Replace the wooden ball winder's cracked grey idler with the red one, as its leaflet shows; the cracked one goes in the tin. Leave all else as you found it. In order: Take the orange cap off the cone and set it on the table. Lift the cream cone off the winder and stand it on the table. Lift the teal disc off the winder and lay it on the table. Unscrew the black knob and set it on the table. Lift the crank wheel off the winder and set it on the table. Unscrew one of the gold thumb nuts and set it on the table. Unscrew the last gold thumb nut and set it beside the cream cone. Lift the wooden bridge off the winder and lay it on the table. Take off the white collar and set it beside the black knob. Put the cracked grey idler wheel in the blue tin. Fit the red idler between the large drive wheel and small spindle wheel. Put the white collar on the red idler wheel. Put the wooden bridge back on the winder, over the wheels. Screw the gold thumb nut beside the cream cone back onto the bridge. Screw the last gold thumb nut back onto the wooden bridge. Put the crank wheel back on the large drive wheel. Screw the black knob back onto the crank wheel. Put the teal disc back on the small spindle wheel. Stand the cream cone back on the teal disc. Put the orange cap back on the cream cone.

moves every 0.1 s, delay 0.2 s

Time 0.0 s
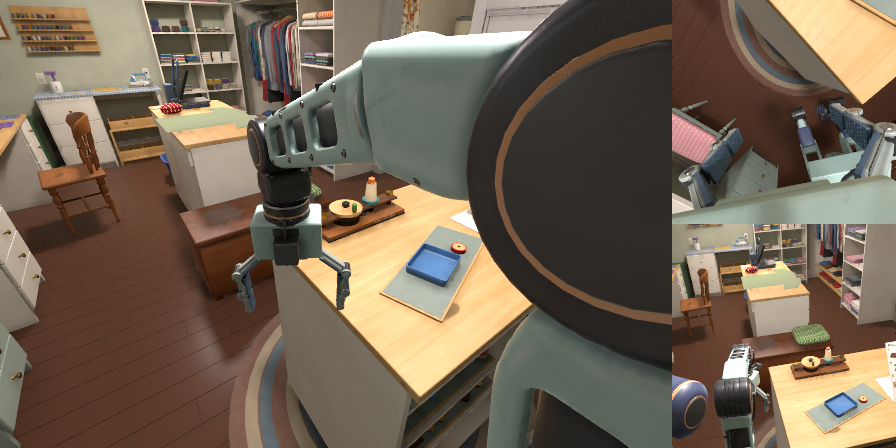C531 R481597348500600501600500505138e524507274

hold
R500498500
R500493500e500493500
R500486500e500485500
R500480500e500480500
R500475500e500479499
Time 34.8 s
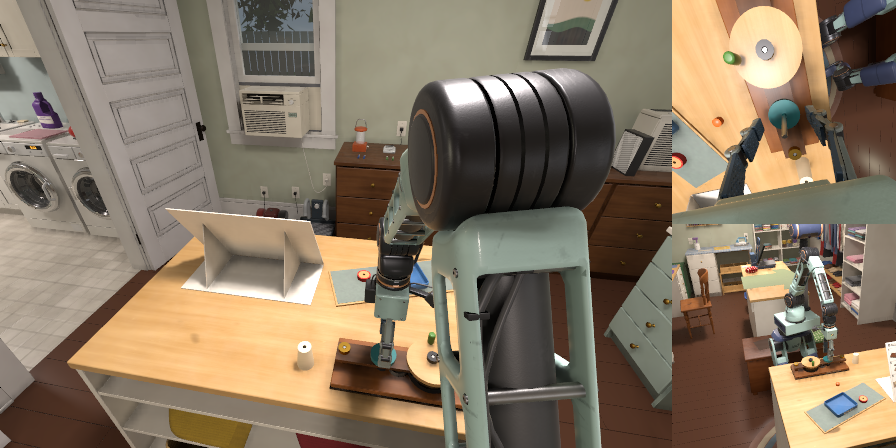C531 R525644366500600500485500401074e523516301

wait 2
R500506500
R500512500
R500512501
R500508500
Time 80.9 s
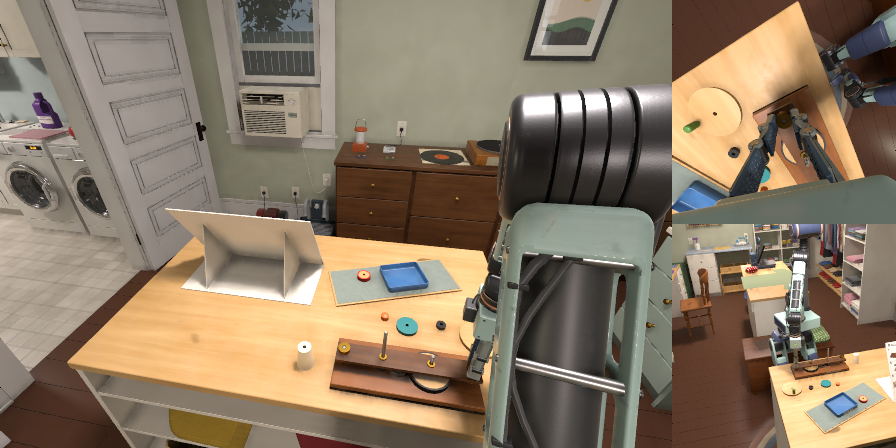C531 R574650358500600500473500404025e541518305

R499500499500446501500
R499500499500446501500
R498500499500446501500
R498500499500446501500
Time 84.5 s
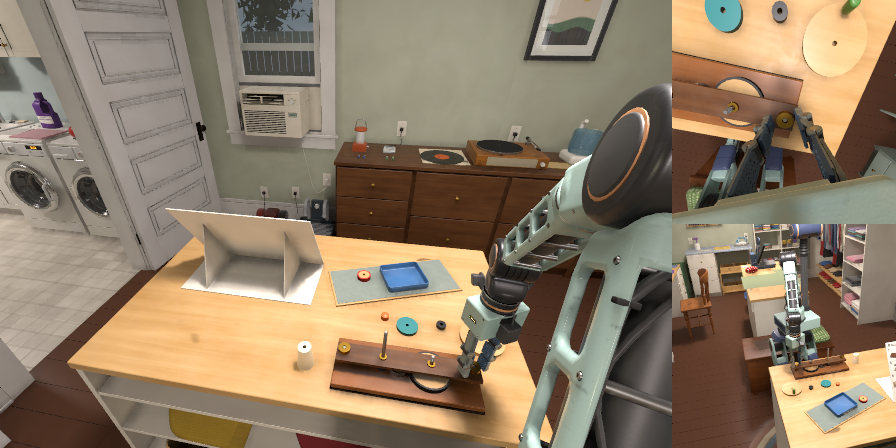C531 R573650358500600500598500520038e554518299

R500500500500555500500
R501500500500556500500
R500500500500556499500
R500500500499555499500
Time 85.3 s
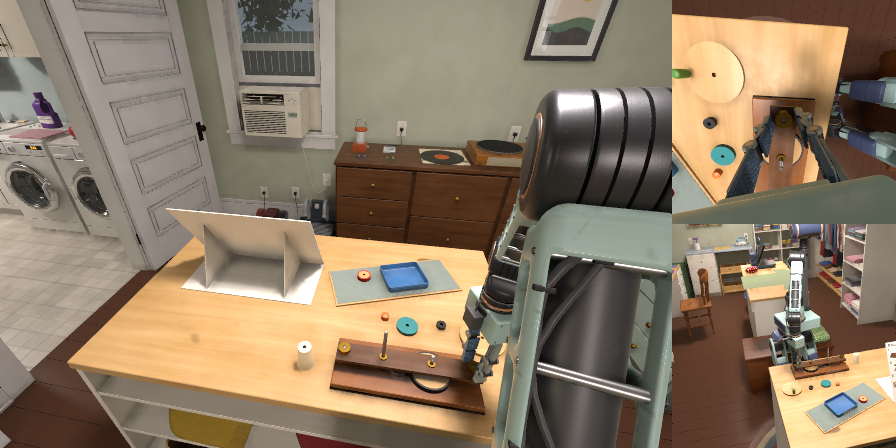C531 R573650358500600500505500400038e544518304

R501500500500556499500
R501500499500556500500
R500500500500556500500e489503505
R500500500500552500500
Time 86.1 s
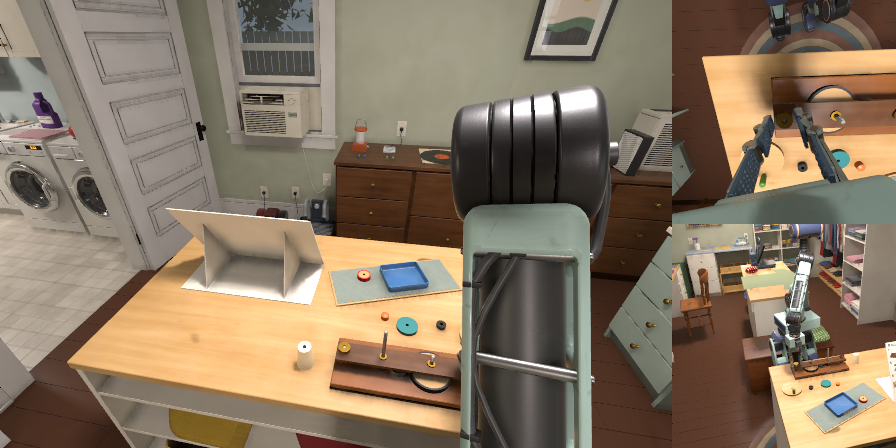C531 R573650358500600500400500503038e532520309

hold
hold
hold
hold
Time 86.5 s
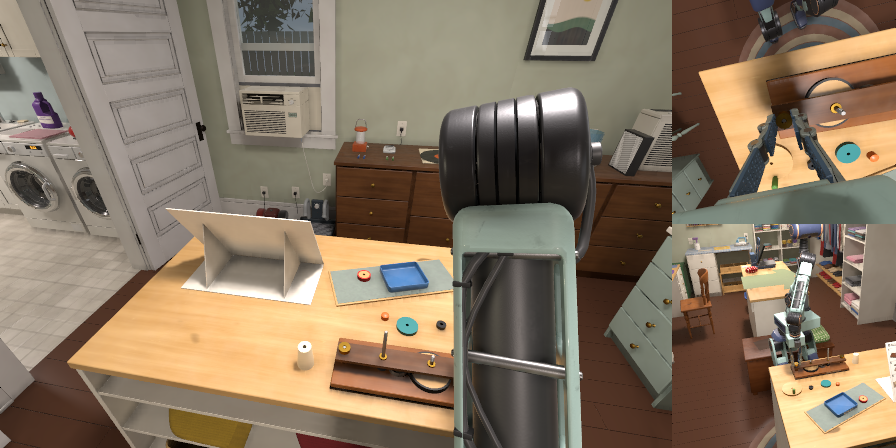C531 R573650358500600500400500509025e531521310

hold
R500500500500488500500
R500500500501474500500
R500500500501461500500
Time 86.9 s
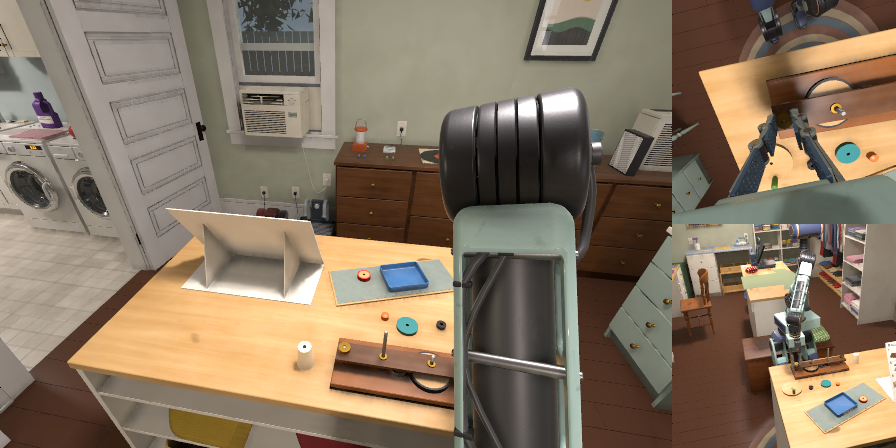C531 R573650358500600500400500509025e531521310

R500500500500450500500
R500500500500444501500
R499500500500443501500
R499500500500444501500
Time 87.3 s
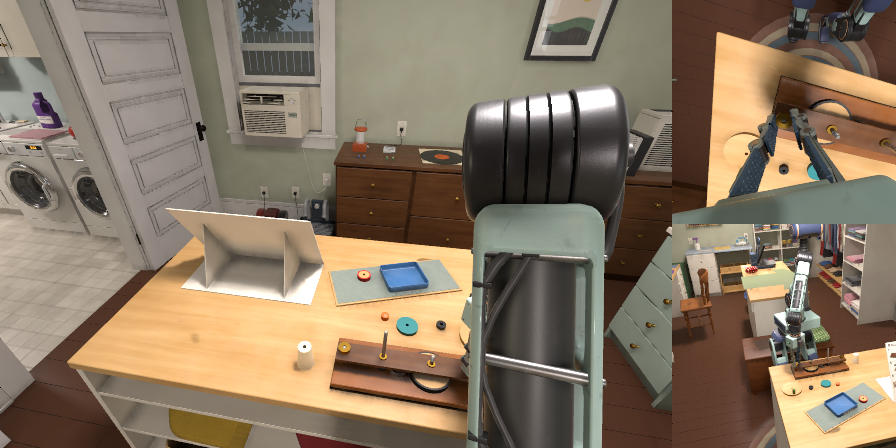C531 R573650358500600500411500454025e535519308

R499500500500445501500
R499500500500443501500
R499500500500444501500
R499500500500444501500
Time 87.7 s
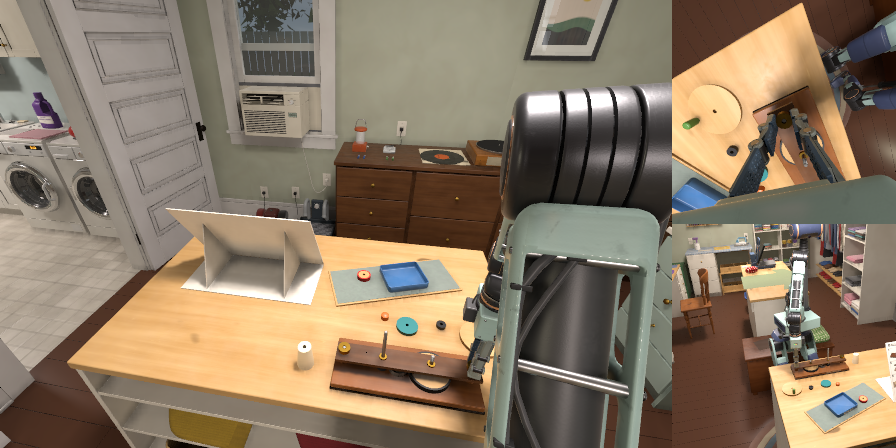C531 R574650358501600500488500401025e543518304

R499500499500444501500
R498500499499444501500
R498500499499444501500
R498500499500445501500
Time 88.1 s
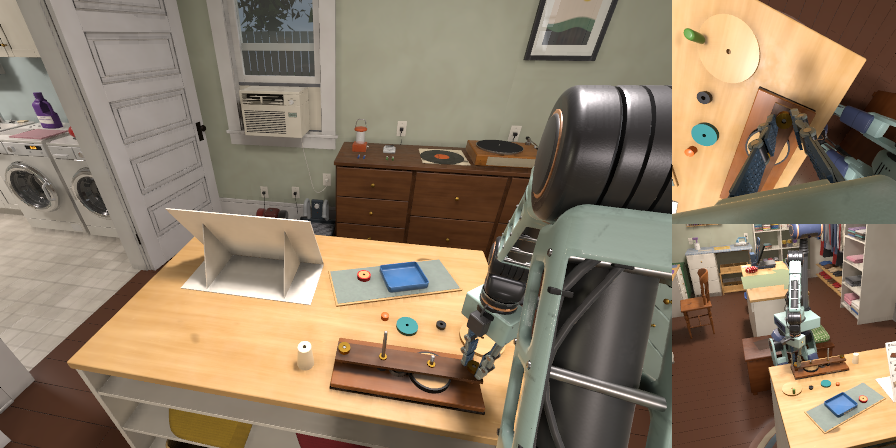C531 R574650358501600501559500419025e547518302

R498500499500444501500
R498500499499444501500
R498500499499444501500
R498500499500444501500
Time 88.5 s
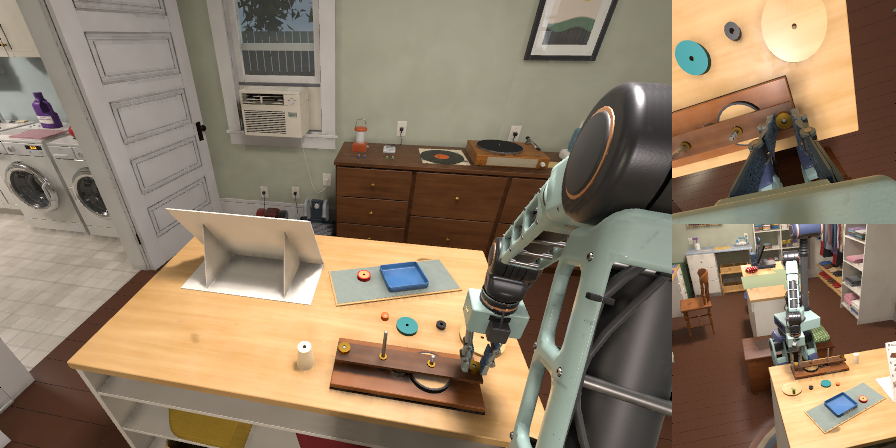C531 R574649358501600501600499492025e552518300

R498500499500445501500
R498500499500444501500e518503494
R498500499500445501500
R498500500500443501500
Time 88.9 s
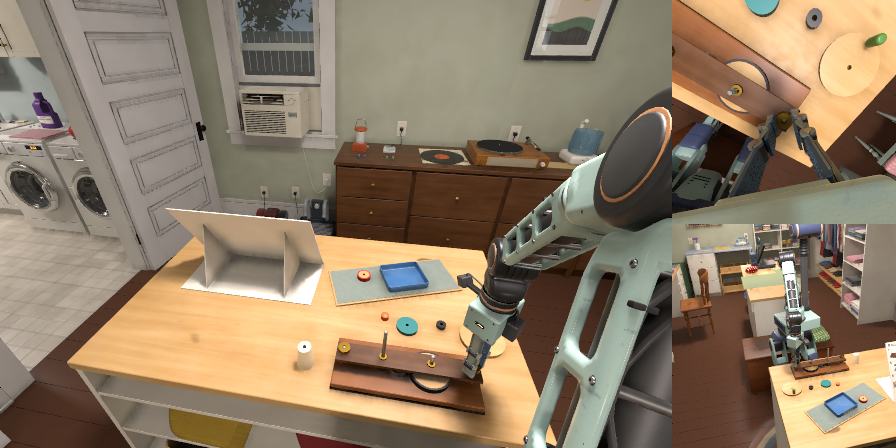C531 R574649358501600501571499570025e557518298

R498500500500444501500
R498500500500444501500
R498500500500447501500
R498500500500461501500
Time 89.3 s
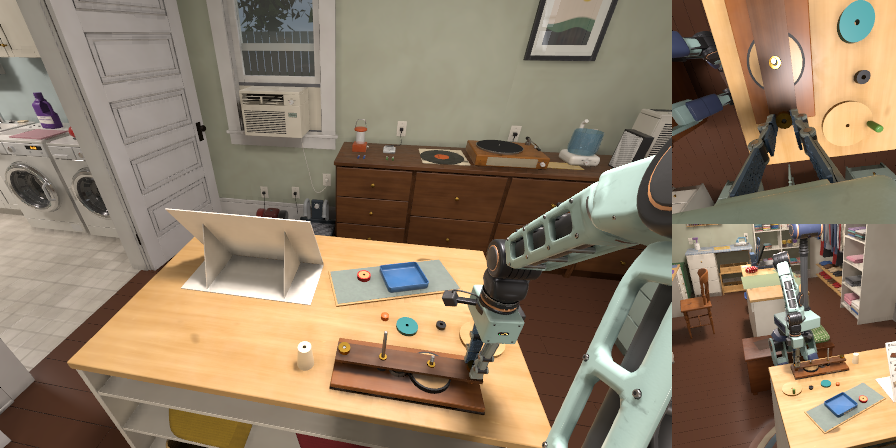C531 R574650358501600501483500599025e566520294

R498500500500476501513
R498500500500488501500
hold
hold
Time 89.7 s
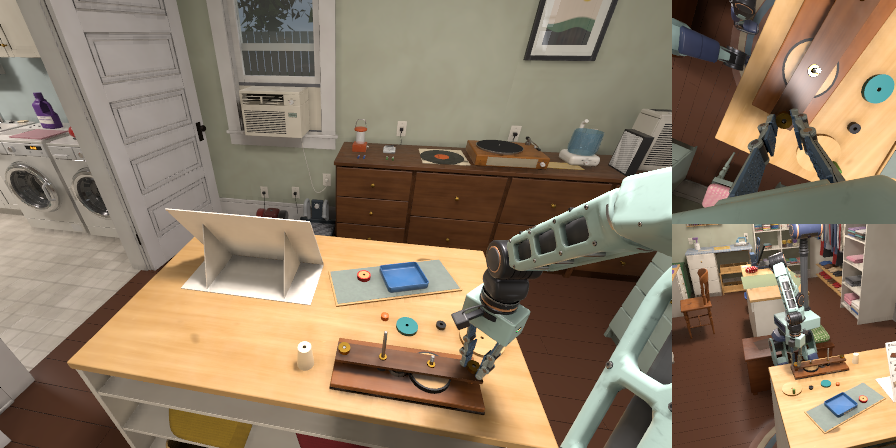C531 R573649358501600501436500577032e569521293

R500500500499502500500
R500500500499512500500
R500500500500524500500
R500500500500539500500
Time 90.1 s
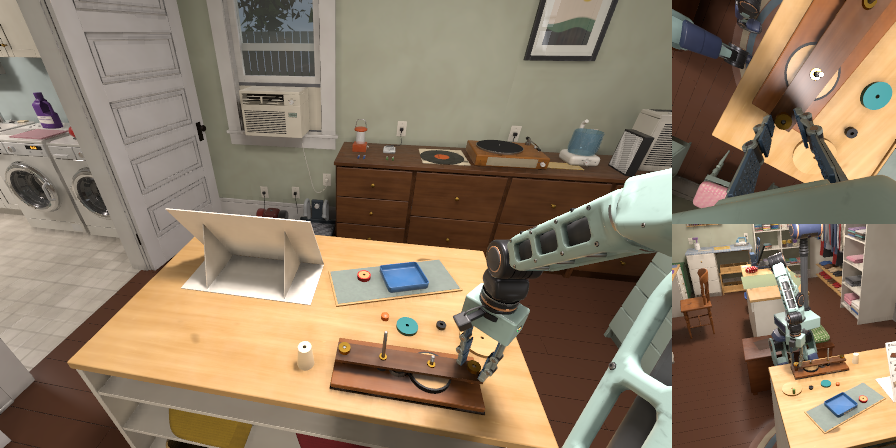C531 R573649358500600500436500577038e569521293

R500500500500551500500
R500500501499555500500
R500500500499556500500
R501500500499557499500
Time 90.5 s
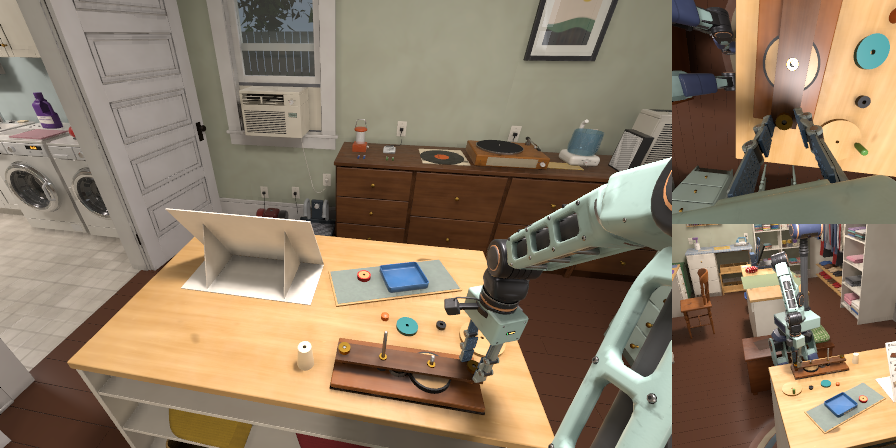C531 R573650358500600500486500599038e565520295

R501500500499556499500
R500500500500556500500
R500500500500556500500
R500500499499557499500
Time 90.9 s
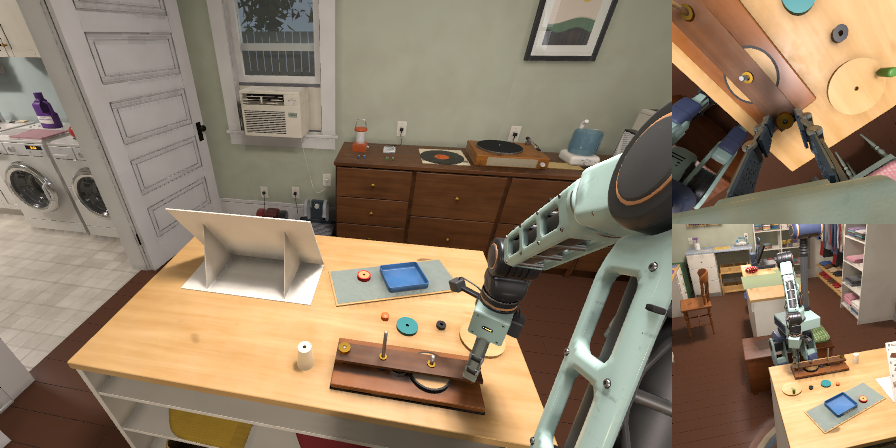C531 R573650358500600500566500575038e559518298

R500500500499557499500
R500500500500555500500
R501500500500556500500
R501500500499556500500e491500504
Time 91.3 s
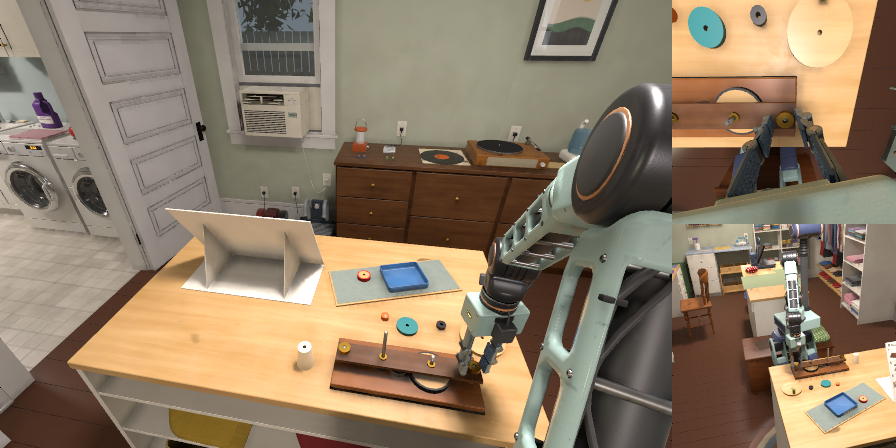C531 R573650358500600500600500499038e552518300

R500500500499555500500
R500500500499557499500
R500500500500556499500
R500500500500556499500
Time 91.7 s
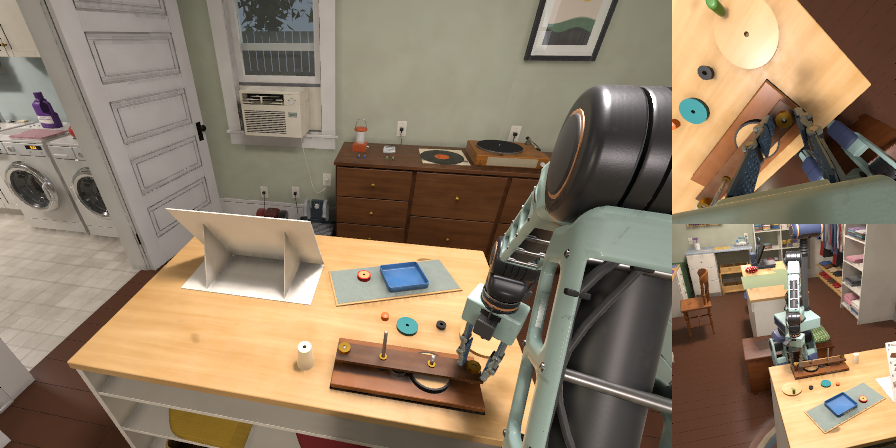C531 R573649358499600500564500424038e548518302

R501500499500556500500
R500500500500555500500
R500500500499556500500
R500500500499556499500
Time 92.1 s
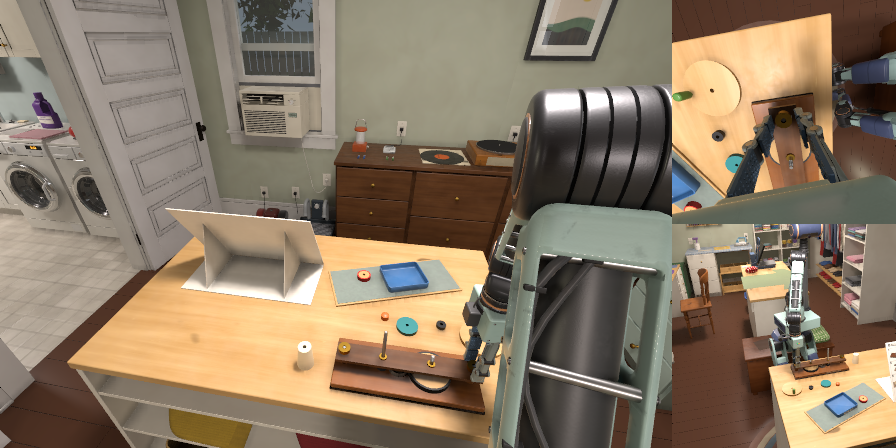C531 R574650358500600500474500403038e541518305

R501500500500557499500
R500500500500556499500e489502504
R500500500500553500500
R500500500500539500500
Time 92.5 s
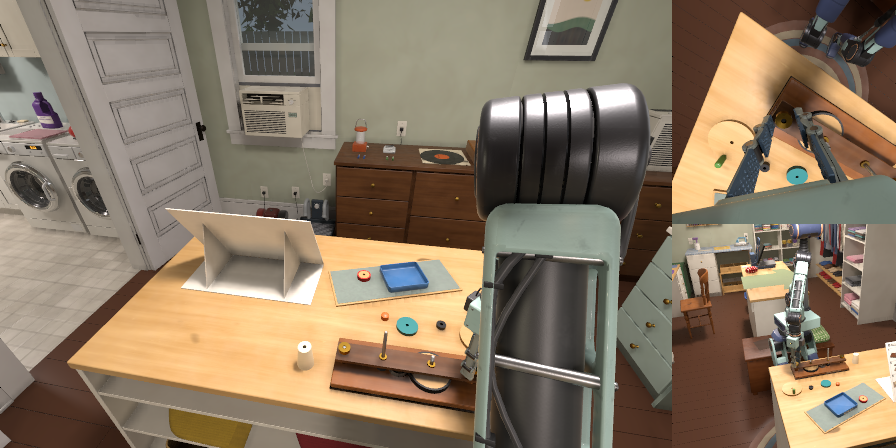C531 R573649358500600500415500447038e536519307

R500500500500525500476
R500500500500512499500
hold
hold
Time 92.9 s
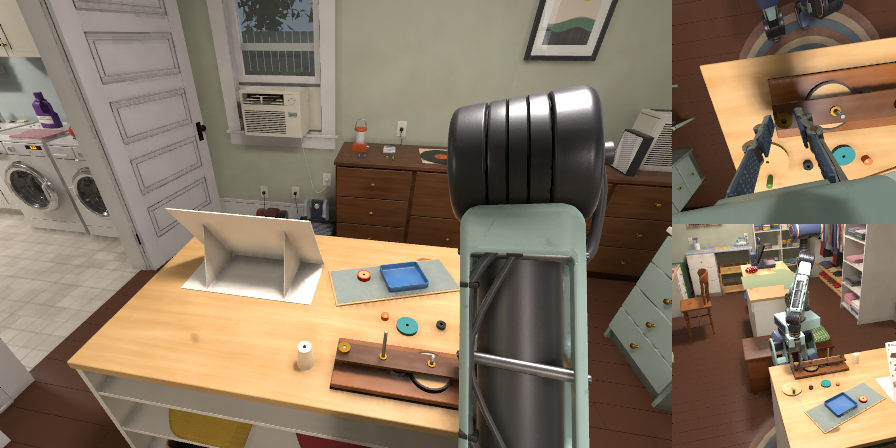C531 R573649358500600500400500506036e532520309

hold
hold
hold
hold
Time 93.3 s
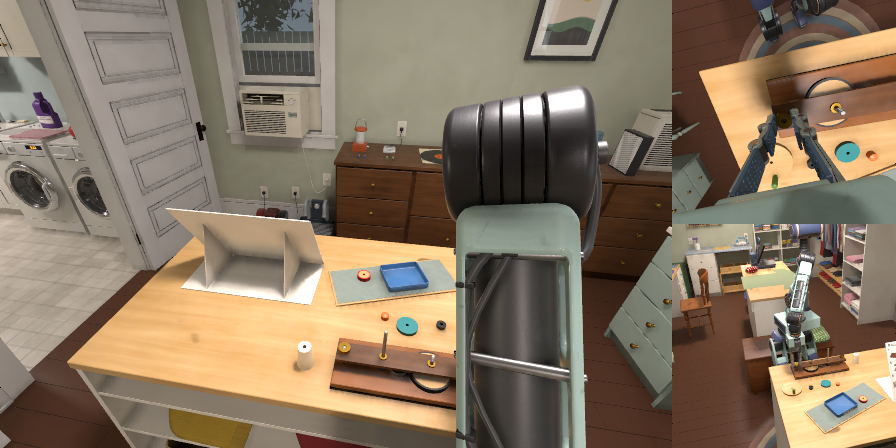C531 R573649358500600500400500509025e532520309

R500500500500488500500
R500500500500475500500
R500500500500461501500
R500500500500450501500
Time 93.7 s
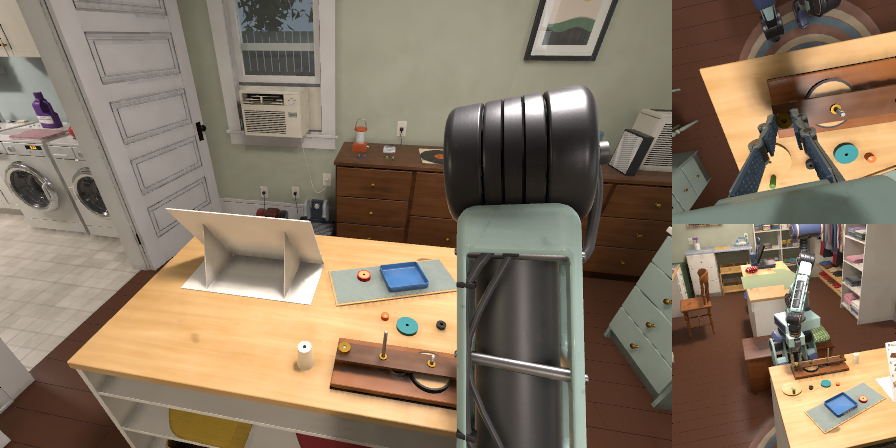C531 R573649358500600500400500501025e532520309

R500500500500444501500
R500500500500443501500
R499500500500445501500
R499500500500445501500
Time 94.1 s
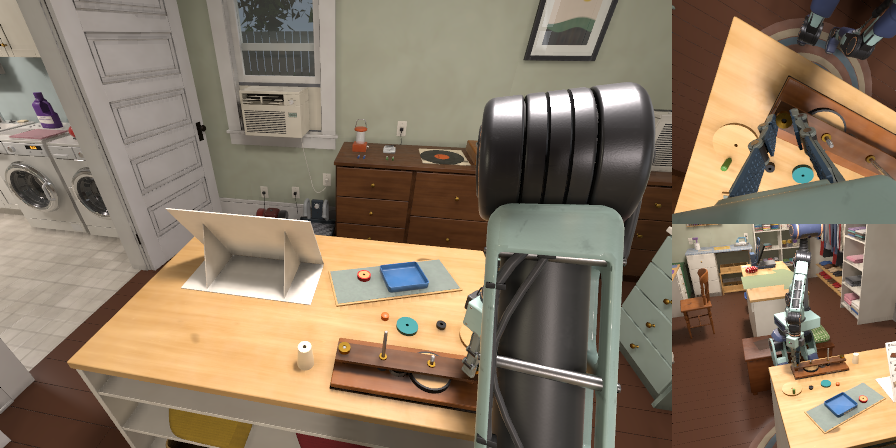C531 R573649358500600500424500436025e537519306

R499500500500443501500
R499500500500444501500
R499500500500443501500
R499500500500444501500
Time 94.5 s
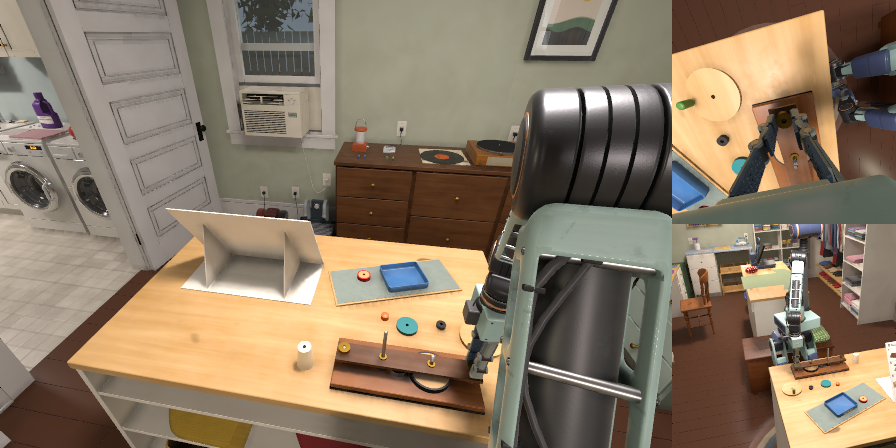C531 R574649358500600501498501400025e543518304

R499500499500444501500
R499500499500444501500
R498500499499444501500
R498500499499444501500
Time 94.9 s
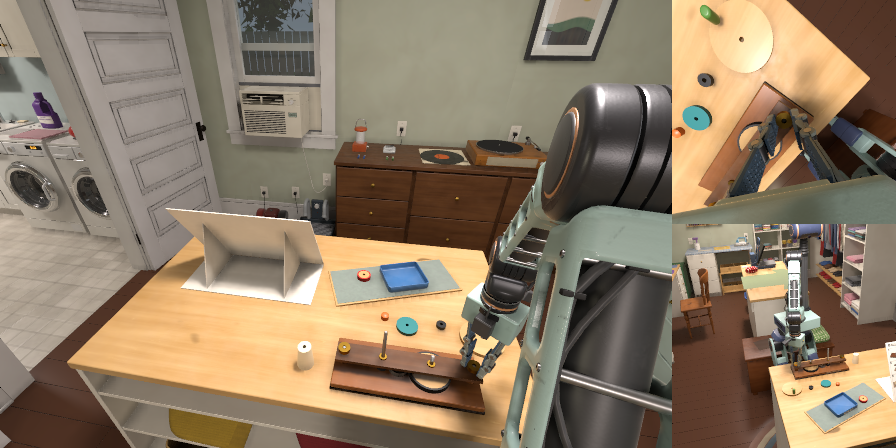C531 R574649358500600501574500433025e548517301

R498500499500445501500
R498500499500444501500
R498500499500444501500
R498500499500444501500
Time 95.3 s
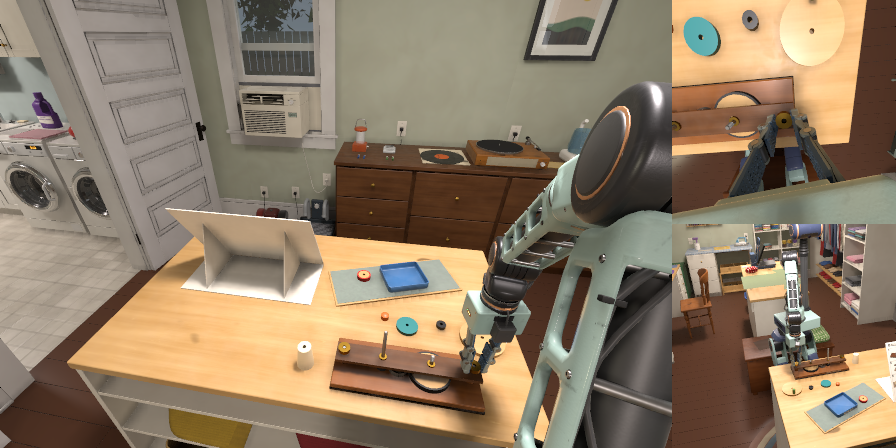C531 R574649358500600500599499512025e553518299

R498500500500443501500
R498500500500444501500
R498500500500445501500e518504494
R498500500500444501500
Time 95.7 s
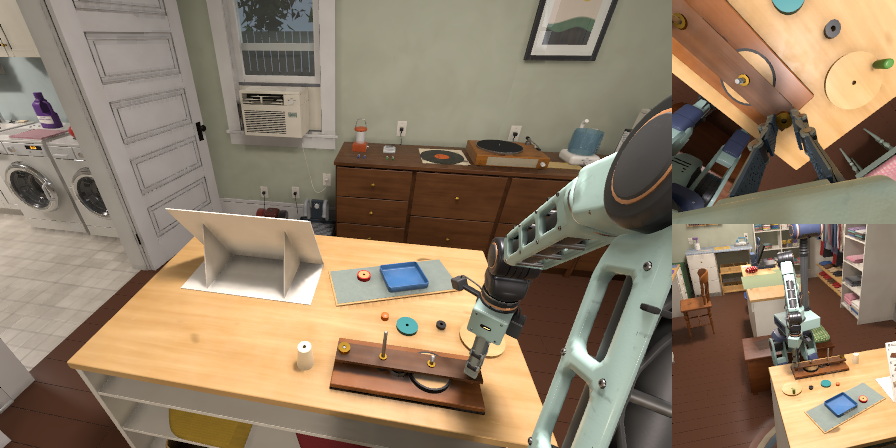C531 R574649358501600500554499584025e559518297

R498500500500445501500
R498500500500447501500
R498500500500459501500
R498500500500475501513
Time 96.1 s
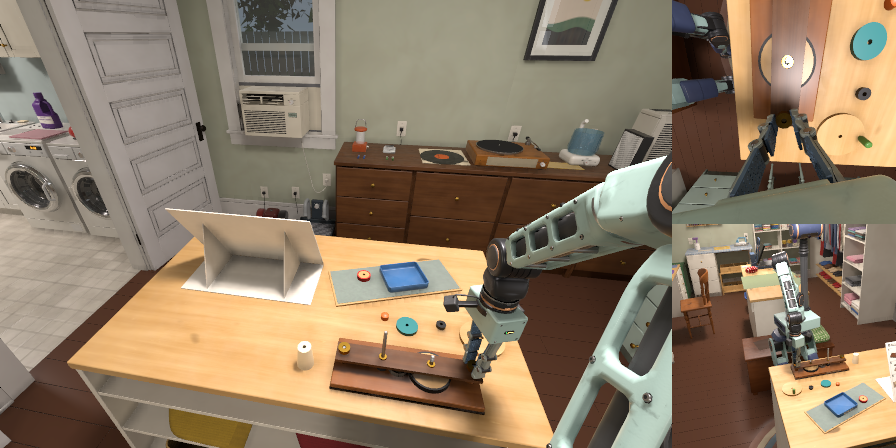C531 R574649358501600500474500596025e565520294

R498500500500489501500
hold
hold
R500500500500502501500
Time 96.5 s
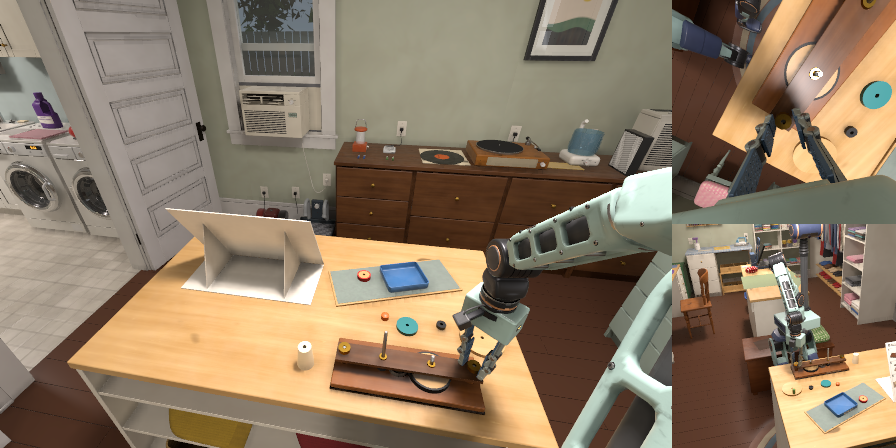C531 R573649358501600500435500576037e569521293

R500500500500512500500
R500500500499524500500
R500500500499537500500
R500500500500547500500
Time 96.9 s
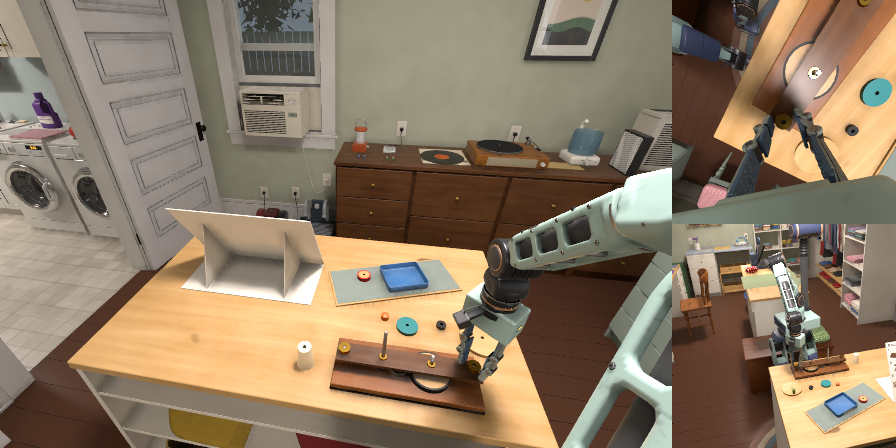C531 R573649358500600500442500581038e569521293

R500500500500551499500
R500500500499551499500
R500500500499552500500
R501500500500552500500
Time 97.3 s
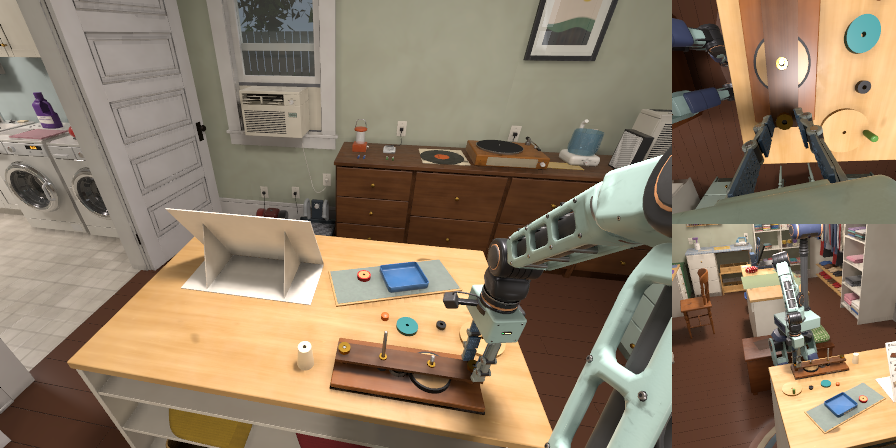C531 R573649358500600500504500600038e563519295

R501500500500551500500
R500500500499551500500
R500500500499552499500
R500500500499552499500
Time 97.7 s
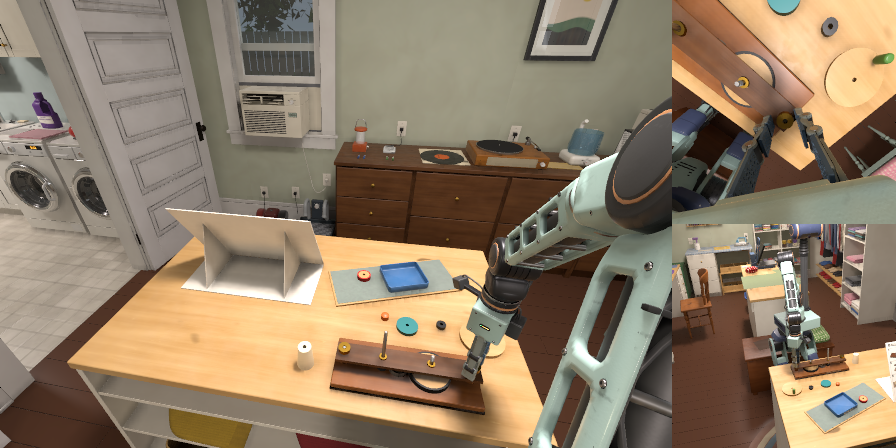C531 R573649358500600500574500567038e558518297

R500500500500552500500
R500500500500552500500
R500500500499551500500
R500500500499551500500
